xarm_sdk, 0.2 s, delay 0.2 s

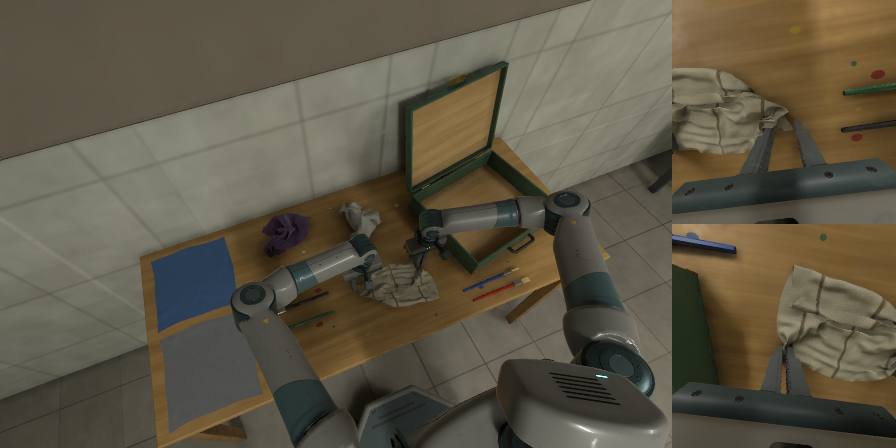R 579 -207 13, 0 0 -100, 0 100 0, 8. L 576 22 22, 0 0 -100, 0 100 0, 38. Base. Camera 139 231 1168, 52 -16 -84, -36 -93 -4
right.set_servo_cartesian([578.8, -206.8, 13.4, 179.8, -0.1, 179.9])
right.set_gripper_position(52)
left.set_servo_cartesian([576.0, 21.5, 22.1, 180.0, 0.2, -180.0])
left.set_gripper_position(252)
base.move(0.0, 0.0, 0.0)

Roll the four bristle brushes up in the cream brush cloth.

right.set_servo_cartesian([578.8, -206.9, 12.2, 179.8, 0.0, 179.9])
right.set_gripper_position(40)
left.set_servo_cartesian([575.6, 21.5, 12.4, 180.0, 0.2, -180.0])
